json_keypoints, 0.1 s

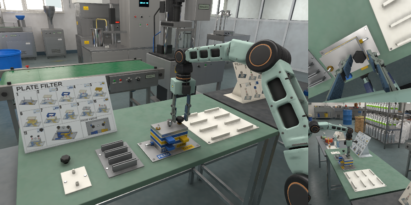R 616 -102 132, 0 1 -100, -31 -95 0, 47. Base. Camera -54 510 577, 76 -52 -39, -56 -83 2
{"arm": {"points": [617.0, -102.3, 252.2, 626.8, -69.7, 132.3, 606.1, -133.5, 132.0]}, "base": [0.0, 0.0, 0.000]}

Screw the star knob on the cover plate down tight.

{"arm": {"points": [616.9, -102.2, 252.1, 619.2, -76.9, 132.2, 613.5, -126.6, 132.1]}, "base": [0.0, -0.1, 0.000]}
